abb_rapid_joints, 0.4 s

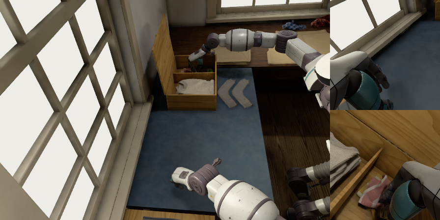R joints 88 79 -54 77 89 -49 -8, 766 -715 53, 5 0 -100, 100 3 5, 0, tips 20 43 153, 28 62 154, 6 58 154. L joints 148 65 -117 110 93 -43 23, 738 262 134, -7 -16 -99, -91 42 0, 27, tips 21 -35 153, 30 -82 154, 6 -82 154. Torso joints 311. Base. Camera 633 882 1156, 18 -72 -67, -98 -14 -11
T_ROB_R: MoveAbsJ [88.1,78.9,-53.6,77.0,88.6,-49.5,-7.7], vmax, fine, tool0;
T_ROB_R: g_MoveTo 0.0;
T_ROB_R: Set_thumb [19.9,43.3,153.1];
T_ROB_R: Set_index [27.9,61.7,154.5];
T_ROB_R: Set_middle [6.0,58.3,153.5];
T_ROB_L: MoveAbsJ [147.7,65.3,-116.9,110.4,92.6,-43.2,23.0], vmax, fine, tool0;
T_ROB_L: g_MoveTo 26.8;
T_ROB_L: Set_thumb [21.3,-34.5,153.3];
T_ROB_L: Set_index [29.6,-81.6,154.5];
T_ROB_L: Set_middle [5.6,-81.8,154.1];
Set_torso [311.2];
Set_base [0.0,0.0,0.0];

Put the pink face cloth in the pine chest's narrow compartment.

T_ROB_R: MoveAbsJ [87.5,79.4,-53.6,77.6,88.9,-48.9,-7.6], vmax, fine, tool0;
T_ROB_R: g_MoveTo 11.5;
T_ROB_R: Set_thumb [21.8,37.7,152.8];
T_ROB_R: Set_index [29.8,77.8,155.2];
T_ROB_R: Set_middle [5.7,76.4,154.3];
T_ROB_L: Set_thumb [21.4,-34.7,153.8];
T_ROB_L: Set_index [29.5,-82.1,154.7];
